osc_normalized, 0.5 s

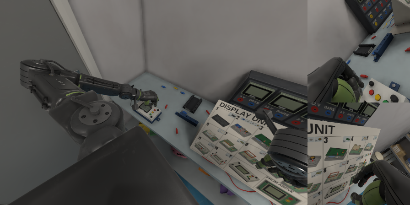R 403 -101 202, 0 0 -100, 76 -65 0, 19, tips 15 30 124, 24 64 125, 6 64 125, -10 41 66, -22 39 59. L 329 406 79, 27 -8 -96, -92 28 -28, 0, tips 21 -44 81, 17 -49 125, 6 -44 74, -10 -40 66, -23 -39 59. Base. Head 53 49. Camera 68 65 598, 39 53 -75, 80 -60 0

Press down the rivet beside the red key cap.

[-0.002, -0.001, 0.001, 0.000, 0.000, 0.000, 0.62, 0.000, 0.000, 0.000, 0.000, 0.000, 0.000, 0.000, 0.000, 0.000, 0.000, 0.000, 0.000, 0.000, 0.000, 0.000, -0.103, 0.234, 0.015, 0.003, 0.014, 0.008, 1.00, 0.000, 0.000, 0.000, 0.000, 0.000, 0.000, 0.000, 0.000, 0.000, 0.000, 0.000, 0.000, 0.000, 0.000, 0.000, 0.000, 0.000, 0.000, 0.000, 0.000]
